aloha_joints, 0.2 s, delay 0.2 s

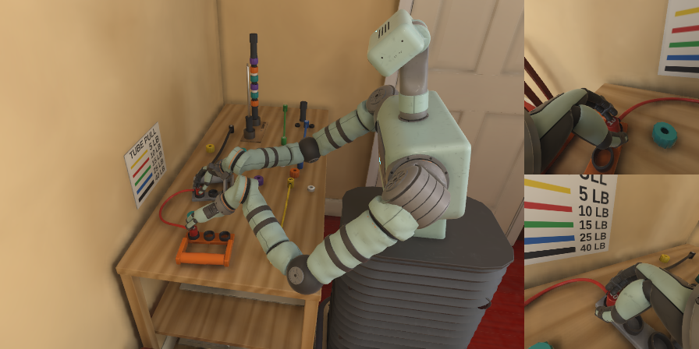R joints 56 18 -35 78 23 -93 140, 680 -97 60, 50 33 -80, 57 -82 2, 30, tips 13 18 104, 18 61 106, 6 60 103. L joints 49 17 -34 92 23 -100 138, 627 75 61, 46 -37 -80, -64 -76 -2, 31, tips 12 -17 105, 18 -61 105, 5 -60 103. Torso joints 181. Base. Camera 283 857 773, 15 -82 -55, -98 -17 -1
[0.851, 0.298, -0.600, 1.607, 0.403, -1.746, 2.415, 0.38, 0.012, -0.017, 0.105, 0.018, -0.061, 0.105, 0.005, -0.060, 0.103, 0.981, 0.315, -0.605, 1.364, 0.405, -1.632, 2.443, 0.37, 0.013, 0.018, 0.104, 0.018, 0.061, 0.106, 0.006, 0.060, 0.103, 0.181, 0.000, 0.000, 0.000]

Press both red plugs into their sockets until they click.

[0.856, 0.296, -0.605, 1.577, 0.405, -1.721, 2.412, 0.40, 0.012, -0.017, 0.105, 0.018, -0.062, 0.105, 0.003, -0.062, 0.106, 0.983, 0.313, -0.612, 1.331, 0.408, -1.602, 2.439, 0.39, 0.013, 0.018, 0.104, 0.018, 0.061, 0.106, 0.002, 0.062, 0.107, 0.179, 0.000, 0.000, 0.000]
